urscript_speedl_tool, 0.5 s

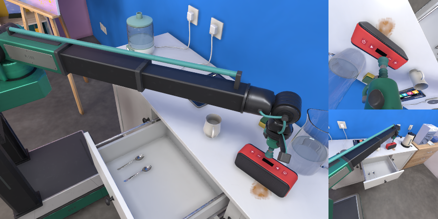R 321 615 448, 6 100 -3, -100 5 -8, 40. Camera 1535, 0 69 73, 100 0 0

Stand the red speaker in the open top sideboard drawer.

speedl(in_tool([-0.001, -0.015, 0.017, -0.09, -0.06, 0.00]), a=5)
rq_move(0)
